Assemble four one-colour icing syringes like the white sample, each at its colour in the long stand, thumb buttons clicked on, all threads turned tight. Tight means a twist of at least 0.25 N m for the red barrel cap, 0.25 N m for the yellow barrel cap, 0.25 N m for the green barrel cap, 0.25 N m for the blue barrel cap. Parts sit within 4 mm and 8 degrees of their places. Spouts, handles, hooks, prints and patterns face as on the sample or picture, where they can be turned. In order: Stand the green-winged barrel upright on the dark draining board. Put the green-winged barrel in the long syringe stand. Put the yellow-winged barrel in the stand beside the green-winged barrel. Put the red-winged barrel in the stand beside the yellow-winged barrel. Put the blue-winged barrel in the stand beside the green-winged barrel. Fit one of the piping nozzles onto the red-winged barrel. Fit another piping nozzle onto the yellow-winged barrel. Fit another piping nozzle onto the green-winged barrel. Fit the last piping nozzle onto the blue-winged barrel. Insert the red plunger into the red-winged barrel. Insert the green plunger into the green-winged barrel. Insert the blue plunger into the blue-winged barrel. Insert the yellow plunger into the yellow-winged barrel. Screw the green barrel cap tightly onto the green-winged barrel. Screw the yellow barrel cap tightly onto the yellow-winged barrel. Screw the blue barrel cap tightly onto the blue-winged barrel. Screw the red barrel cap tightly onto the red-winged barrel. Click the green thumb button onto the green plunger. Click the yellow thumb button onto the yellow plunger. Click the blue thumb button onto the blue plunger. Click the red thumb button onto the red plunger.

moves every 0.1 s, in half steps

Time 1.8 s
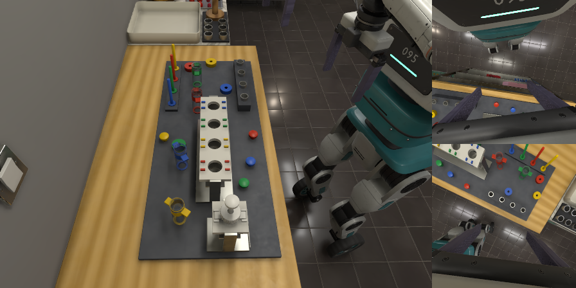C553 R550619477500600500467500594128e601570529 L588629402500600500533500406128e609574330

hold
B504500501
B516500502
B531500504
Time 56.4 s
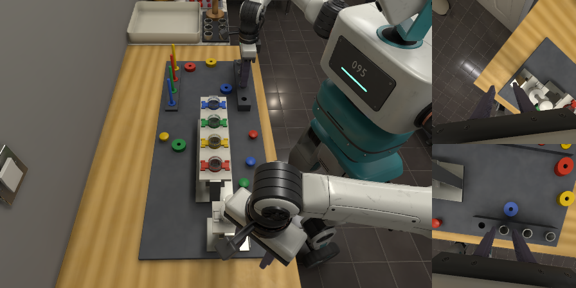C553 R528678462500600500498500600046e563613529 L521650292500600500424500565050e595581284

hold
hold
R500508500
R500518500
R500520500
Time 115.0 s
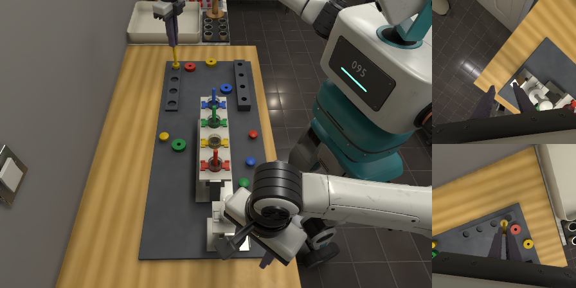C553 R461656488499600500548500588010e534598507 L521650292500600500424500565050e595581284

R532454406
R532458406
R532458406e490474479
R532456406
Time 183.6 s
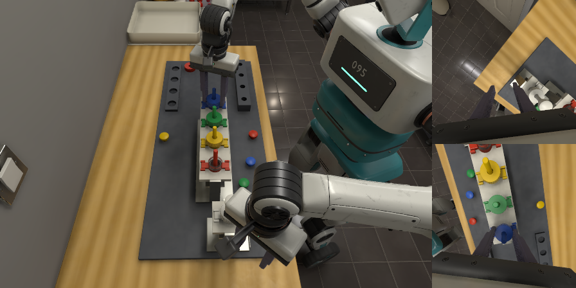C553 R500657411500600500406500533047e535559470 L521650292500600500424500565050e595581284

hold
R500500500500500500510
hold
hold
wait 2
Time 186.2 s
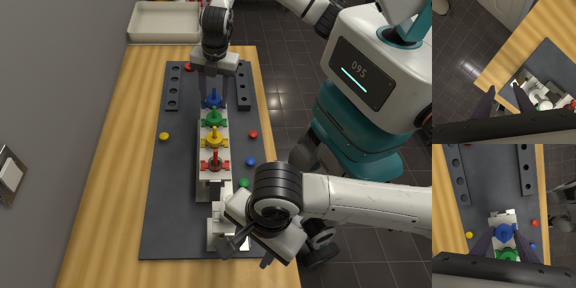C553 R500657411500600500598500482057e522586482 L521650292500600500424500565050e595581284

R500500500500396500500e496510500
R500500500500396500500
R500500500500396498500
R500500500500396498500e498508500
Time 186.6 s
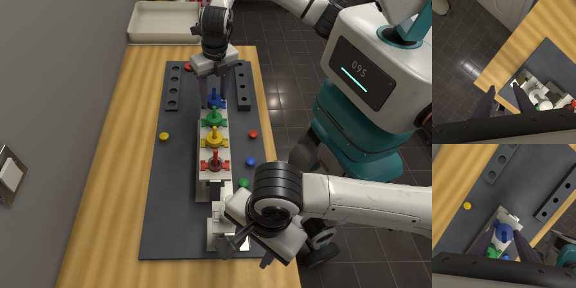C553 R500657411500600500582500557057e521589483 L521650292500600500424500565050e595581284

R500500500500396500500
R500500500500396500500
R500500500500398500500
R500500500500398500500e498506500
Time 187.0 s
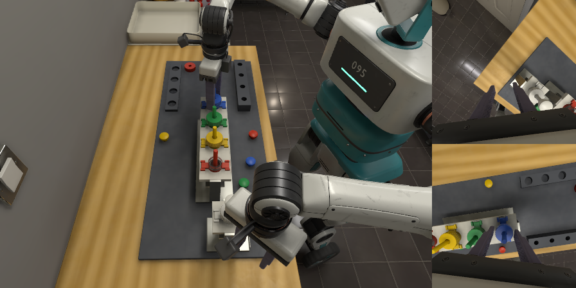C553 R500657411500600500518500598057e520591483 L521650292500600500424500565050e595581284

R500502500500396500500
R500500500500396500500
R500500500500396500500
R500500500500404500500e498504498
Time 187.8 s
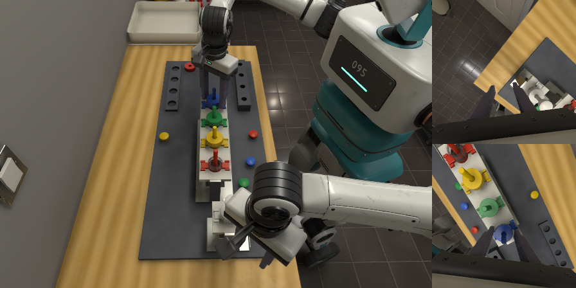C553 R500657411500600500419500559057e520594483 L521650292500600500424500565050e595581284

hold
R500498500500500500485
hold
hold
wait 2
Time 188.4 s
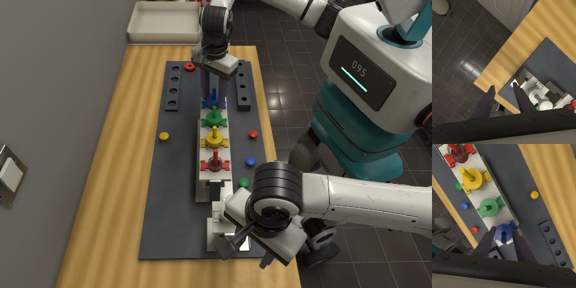C553 R500657411500600500419500559046e520594483 L521650292500600500424500565050e595581284

hold
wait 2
R500504500500516500500
R500506500500538500500
R500506500500568500500
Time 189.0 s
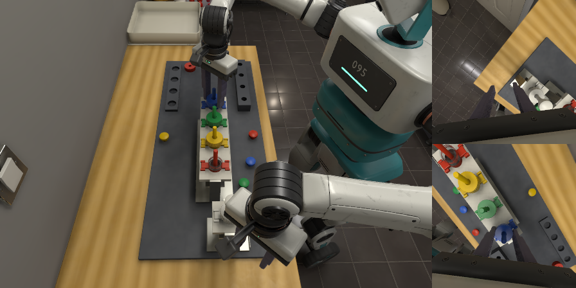C553 R500657411500600500428500569046e520594483 L521650292500600500424500565050e595581284

R500506500500596500500e502492498
R500506500500608500500
R500506500500610500500
R500506498500610500500e504484498
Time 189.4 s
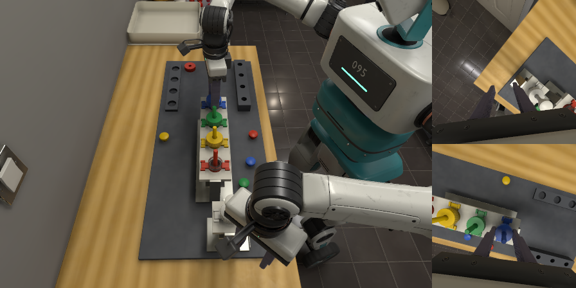C553 R500657411500600500495500600046e520593483 L521650292500600500424500565050e595581284

R500504498500612500500
R500504498500612500500
R500504500500610500500
R502504500500610500500
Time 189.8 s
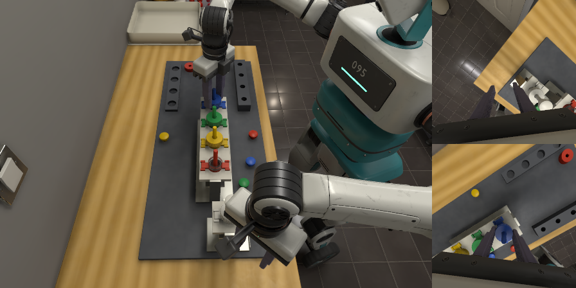C553 R500657411500600500570500571046e521590483 L521650292500600500424500565050e595581284

R500504500500612500500e504486500
R500504500500612500500
R500504500500612500500
R500504500500610500500e506484499
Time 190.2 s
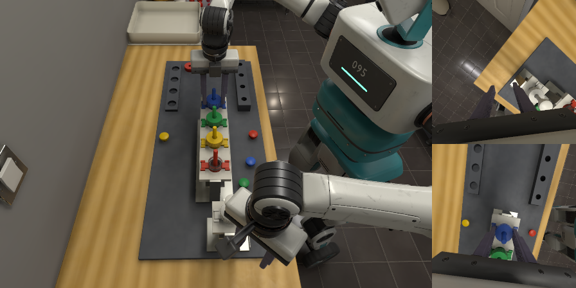C553 R500657411500600500600500496046e522587483 L521650292500600500424500565050e595581284

R500504500500610500500
R500504498500610500500
R500502500500610500500
R500502500500610500500e506484497
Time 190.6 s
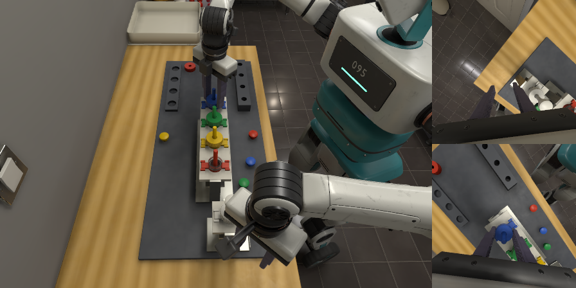C553 R500657411500600500564500423046e523584482 L521650292500600500424500565050e595581284

R500502500500610500500
R500502500500610500500
R500502498500610500500e506482495
R500502500500610500500
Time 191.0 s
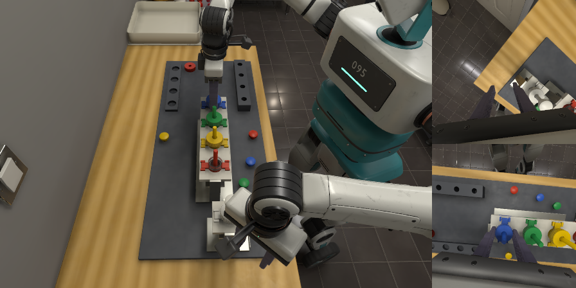C553 R500657411500600500487500401046e524581481 L521650292500600500424500565050e595581284

R500502500500610500500
R500502500500610500500e507480493
R500502500500610500500
R500502500500610500500
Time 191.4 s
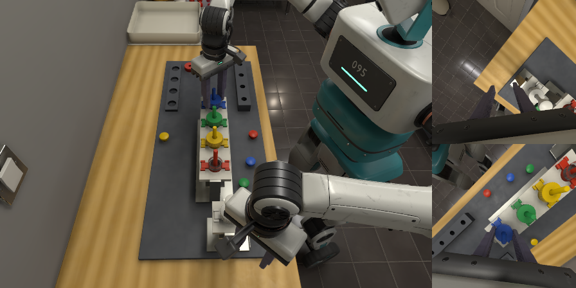C553 R500657411500600500418500443046e525576480 L521650292500600500424500565050e595581284

R500502500500606500500
R500500500500588500500
R500500500500570500500e509482489
R500502500502562500500e516464480
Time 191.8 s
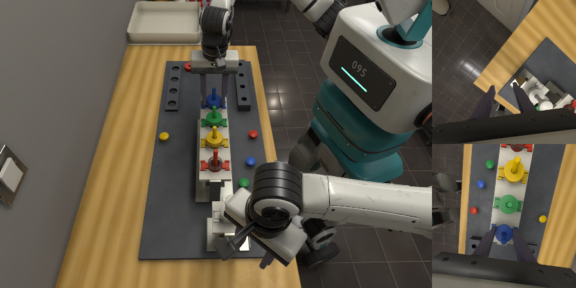C553 R500657411500600500400500503047e527573479 L521650292500600500424500565050e595581284

R502502500502554500500e534432458
R500500502500536500500e532440464
hold
hold
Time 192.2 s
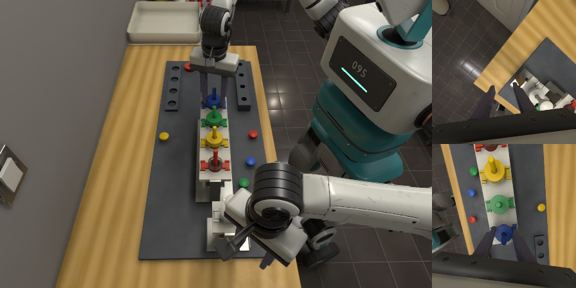C553 R500657411500600500404500527046e532563473 L521650292500600500424500565050e595581284

hold
R500500502500504500513
hold
hold
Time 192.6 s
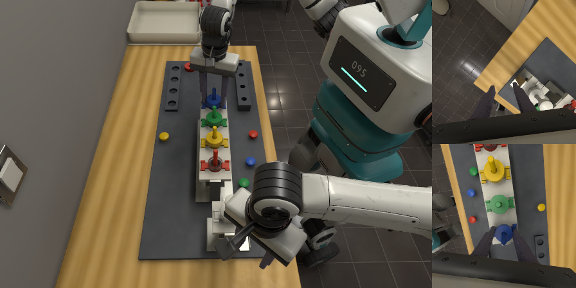C553 R500657411500600500404500527059e532563473 L521650292500600500424500565050e595581284

hold
hold
hold
hold
hold
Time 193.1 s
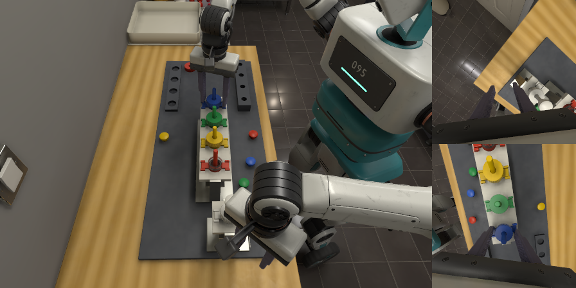C553 R500657411500600500404500529059e532563473 L521650292500600500424500565050e595581284

R500478500
R498452504500498500504
R492430521500484500500
R488424541500468500500e511508549
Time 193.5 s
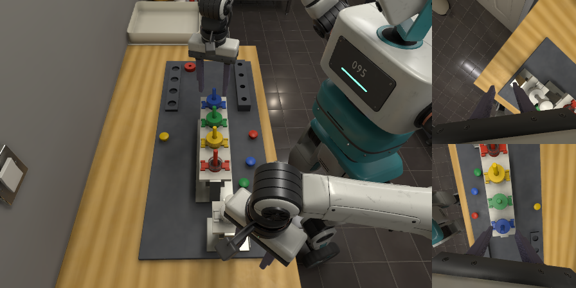C553 R499646414500600500402500520063e535562476 L521650292500600500424500565050e595581284

R481458564500448500500e497540571
R475502583500434500500e487572582
R474534591502428500500e485592584
R472546594502428500500e494588577
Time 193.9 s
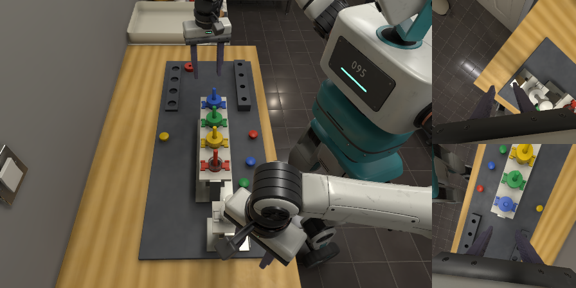C553 R494647432500600500404500472063e533575494 L521650292500600500424500565050e595581284

R472550594502428500500
R474550591500428500500
R473548589500426500500
R472548592502426502500e523558548
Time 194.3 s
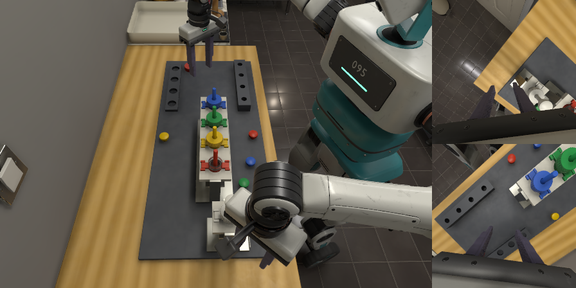C553 R488658452500600500433500426063e537589507 L521650292500600500424500565050e595581284

R472550594502426502500e525554542
R474550593500428500500e526542535
R474548591500428500500
R472548592500426502500
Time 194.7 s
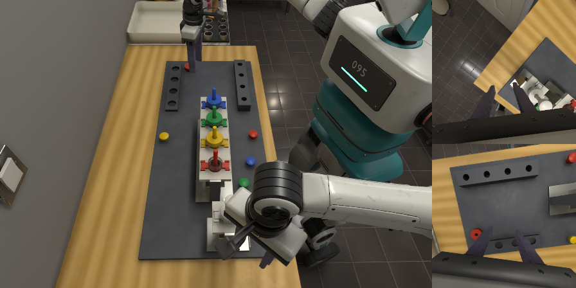C553 R482669473500600500482500402063e542599516 L521650292500600500424500565050e595581284

R472548592500426502500
R472548592502426502500
R474548591502426500500
R475546585500432500500
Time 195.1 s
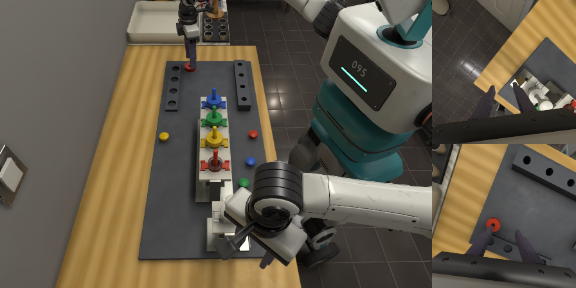C553 R476679493501600500536499407063e545605519 L521650292500600500424500565050e595581284

R482542560500452502500
R489536531502472502500
R495522511
hold
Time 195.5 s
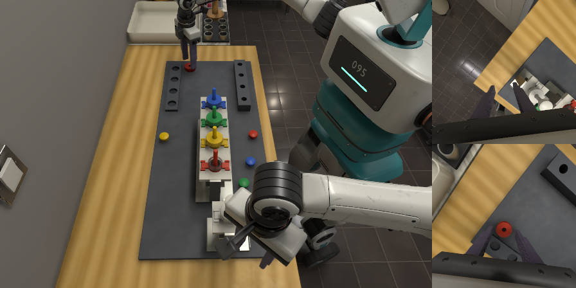C553 R474686499500600500552500415063e545606519 L521650292500600500424500565050e595581284

R500500500
hold
hold
hold
R500512500
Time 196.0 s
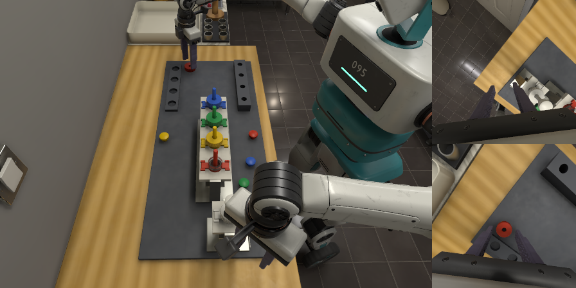C553 R474686499500600500552500415063e545606519 L521650292500600500424500565050e595581284

R500526500
R500532500
R500528500
R500516500
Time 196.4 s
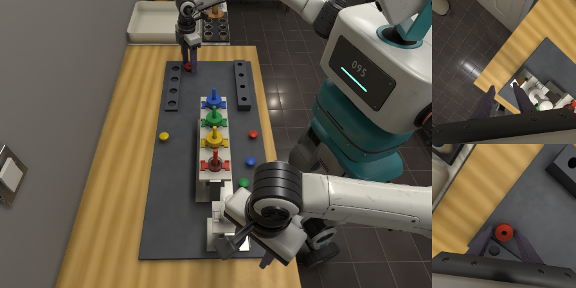C553 R474692499500600500552500415063e544607518 L521650292500600500424500565050e595581284

hold
hold
R500500500500498500478
hold
hold
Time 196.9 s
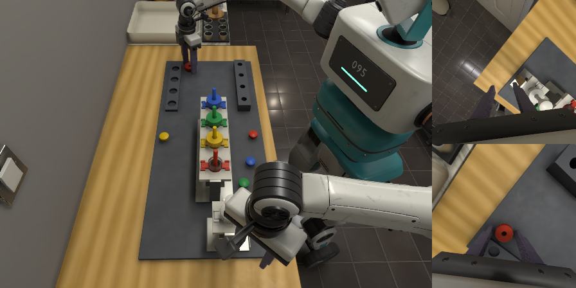C553 R474692499500600500553500415063e544607518 L521650292500600500424500565050e595581284

hold
hold
hold
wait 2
R500476496
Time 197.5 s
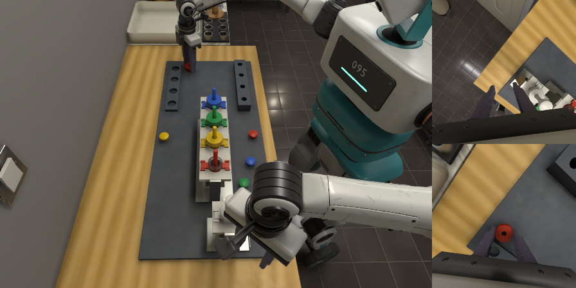C553 R474692499500600500553500415046e544607518 L521650292500600500424500565050e595581284

R503454488500496500500
R510442459500472500500
R514440428500446500500
R515442410500434500500
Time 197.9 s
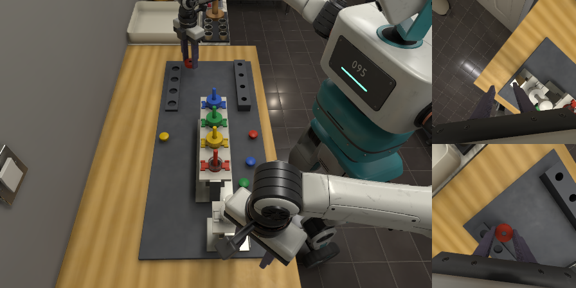C553 R476679488499600500574501433046e545606519 L521650292500600500424500565050e595581284

R516446406500432498500
R518446406500432498500
R518446406500434498500e473470473
R518446406498434498500e470464467
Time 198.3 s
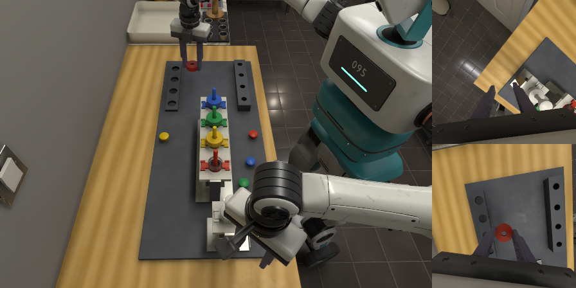C553 R480667467500600501598501478046e540601514 L521650292500600500424500565050e595581284

R518446404498434498500
R520448405500432500500
R518448406500432500500
R518446406500434498500
